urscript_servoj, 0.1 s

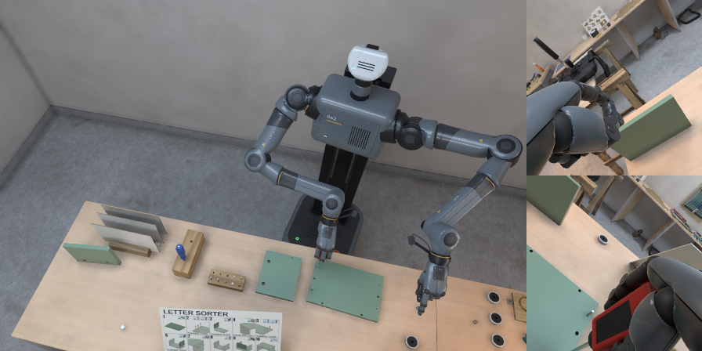R joints 45 26 -75 111 10 -85 79, 480 78 199, 5 -1 -100, 98 19 5, 34, tips 0 18 121, 25 63 124, 6 73 125, -14 68 122. L joints 20 107 -39 123 46 -41 75, 560 420 342, 14 4 -99, -96 -26 -14, 0, tips 36 -77 95, 30 -110 121, 6 -40 65, -13 -38 59. Torso joints 756. Base. Camera 1145 111 1638, -51 -23 -83, -41 91 0
servoj([0.7853, 0.4523, -1.3116, 1.9361, 0.1672, -1.4751, 1.3794]) # right
rq_move(166) # right
set_thumb([0.000, 0.018, 0.121]) # right
set_index([0.025, 0.063, 0.124]) # right
set_middle([0.006, 0.073, 0.125]) # right
set_ring([-0.014, 0.068, 0.122]) # right
servoj([0.3565, 1.8614, -0.6761, 2.1435, 0.8058, -0.7207, 1.3104]) # left
rq_move(255) # left
set_thumb([0.036, -0.077, 0.095]) # left
set_index([0.030, -0.110, 0.121]) # left
set_middle([0.006, -0.040, 0.065]) # left
set_ring([-0.013, -0.038, 0.059]) # left
set_torso([0.756])
set_base([0.000, 0.000, 0.0000])

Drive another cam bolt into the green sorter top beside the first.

servoj([0.7868, 0.4509, -1.3090, 1.9371, 0.1715, -1.4798, 1.3769]) # right
rq_move(204) # right
set_thumb([0.014, 0.064, 0.105]) # right
set_index([0.024, 0.040, 0.114]) # right
set_middle([0.006, 0.054, 0.119]) # right
set_ring([-0.013, 0.061, 0.120]) # right
set_base([0.000, 0.000, -0.0004])
